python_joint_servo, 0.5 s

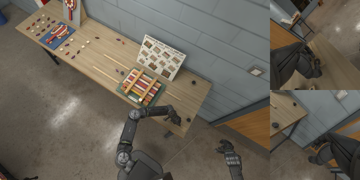R joints 88 69 -73 114 70 -78 46, 523 -290 231, -1 0 -100, 100 0 -1, 27, tips 12 20 104, 20 59 105, 5 59 105, -8 34 56, -18 33 50. L joints 73 26 -88 74 106 -55 -53, 546 24 13, -1 0 -100, -1 100 0, 13, tips 14 -21 90, 14 -58 91, 5 -37 63, -8 -34 56, -18 -33 50. Torso joints 731. Base. Camera 137 158 1355, 32 23 -92, 57 -82 0
right.servo_j([1.544, 1.196, -1.279, 1.994, 1.216, -1.364, 0.799])
right.gripper.move(0.027)
right.move_thumb(0.012, 0.020, 0.104)
right.move_index(0.020, 0.059, 0.105)
right.move_middle(0.005, 0.059, 0.105)
right.move_ring(-0.008, 0.034, 0.056)
right.move_little(-0.018, 0.033, 0.050)
left.servo_j([1.270, 0.453, -1.535, 1.287, 1.849, -0.953, -0.919])
left.gripper.move(0.013)
left.move_thumb(0.014, -0.021, 0.090)
left.move_index(0.014, -0.058, 0.091)
left.move_middle(0.005, -0.037, 0.063)
left.move_ring(-0.008, -0.034, 0.056)
left.move_little(-0.018, -0.033, 0.050)
torso.move(0.731)
base.move(0.000, 0.000, 0.000)

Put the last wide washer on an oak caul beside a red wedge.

right.gripper.move(0.026)
right.move_thumb(0.013, 0.020, 0.104)
left.servo_j([1.258, 0.446, -1.535, 1.273, 1.845, -0.946, -0.930])
left.move_thumb(0.014, -0.021, 0.091)
left.move_ring(-0.008, -0.034, 0.055)
